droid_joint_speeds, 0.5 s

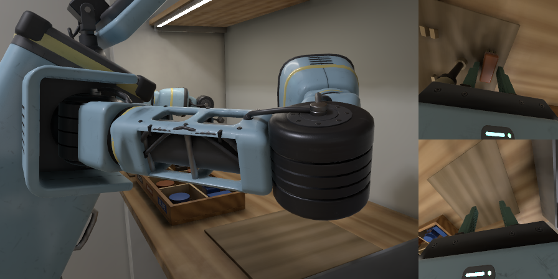R joints 114 68 -69 118 94 -104 71, 441 -341 140, 0 0 -100, -36 -93 0, 48. L joints 123 41 -101 62 -85 82 14, 639 368 38, 0 1 -100, -12 -99 -1, 39. Torso joints 351. Base. Camera -32 -761 358, 51 84 -19, 85 -53 -4

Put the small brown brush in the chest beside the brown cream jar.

[0.00, 0.00, 0.00, 0.00, 0.00, 0.00, 0.00, 0.56, 0.00, 0.00, 0.00, 0.00, 0.00, 0.00, 0.00, 0.86, 0.000, 0.000, 0.000, 0.000]
